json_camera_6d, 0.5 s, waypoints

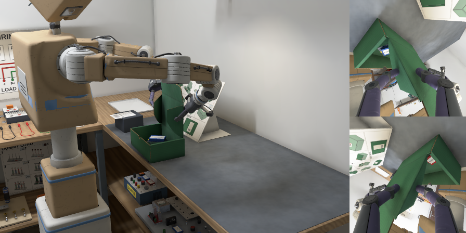R 22 -9 1606, -48 40 78, -47 64 -62, 34, tips 0 -26 146, 0 25 147. L -57 -57 1761, 22 81 -55, 90 -39 -21, 35, tips 0 26 146, 0 -26 147. Base. Camera 659, -2 -95 -30
{"right": {"position": [0.022, -0.009, 1.606], "rotation": [0.742, 0.659, 0.121, -0.465, 0.636, -0.616], "gripper": 0.034, "thumb": [0.000, -0.026, 0.146], "index": [0.000, 0.025, 0.147]}, "left": {"position": [-0.057, -0.057, 1.761], "rotation": [0.382, 0.447, 0.809, 0.898, -0.386, -0.211], "gripper": 0.035, "thumb": [0.000, 0.026, 0.146], "index": [0.000, -0.026, 0.147]}, "base": [0.000, 0.000, 0.000]}

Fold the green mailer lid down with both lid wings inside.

{"right": {"position": [0.023, -0.010, 1.609], "rotation": [0.633, 0.772, -0.055, -0.650, 0.491, -0.580], "gripper": 0.025, "thumb": [0.000, -0.017, 0.146], "index": [0.000, 0.024, 0.147]}, "left": {"position": [-0.054, -0.056, 1.759], "rotation": [0.153, 0.491, 0.858, 0.950, -0.313, 0.010], "gripper": 0.027, "thumb": [0.000, 0.016, 0.146], "index": [0.000, -0.026, 0.147]}, "base": [0.000, 0.000, 0.000]}
